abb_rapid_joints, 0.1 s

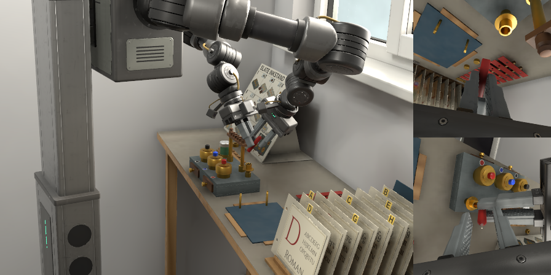R joints 76 33 -105 105 -43 7 -42, 424 -82 180, -20 56 -80, -28 75 59, 30. L joints 68 15 -103 110 -39 -35 94, 417 -59 162, 19 -54 -82, 94 34 0, 11. Torso joints 896. Base. Camera -502 -1456 701, 46 84 -30, 88 -47 3
T_ROB_R: MoveAbsJ [76.4,33.2,-105.2,104.9,-43.1,7.5,-42.3], vmax, fine, tool0;
T_ROB_R: g_MoveTo 30.1;
T_ROB_L: MoveAbsJ [68.5,15.2,-103.1,109.7,-39.3,-34.6,93.5], vmax, fine, tool0;
T_ROB_L: g_MoveTo 10.9;
Set_torso [896.4];
Set_base [0.0,0.0,0.0];

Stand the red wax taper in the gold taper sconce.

T_ROB_R: MoveAbsJ [76.2,33.1,-105.2,104.9,-43.0,7.3,-42.3], vmax, fine, tool0;
T_ROB_R: g_MoveTo 9.0;
T_ROB_L: MoveAbsJ [68.5,15.2,-103.1,109.8,-39.3,-34.6,93.7], vmax, fine, tool0;
T_ROB_L: g_MoveTo 8.1;
